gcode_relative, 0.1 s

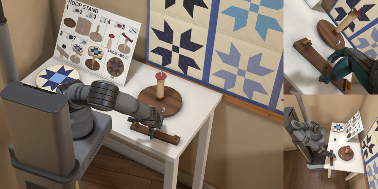R 252 -256 21, 0 0 -100, 100 -6 0, 52, tips 13 5 105, 20 69 105, 5 70 105. Base. Camera -1040 -696 1425, 70 27 -66, 37 -93 1

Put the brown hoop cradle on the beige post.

G91 G1 X-0.2 Y-0.1 Z-1.2 A0.0 B0.0 C0.0 S46.5
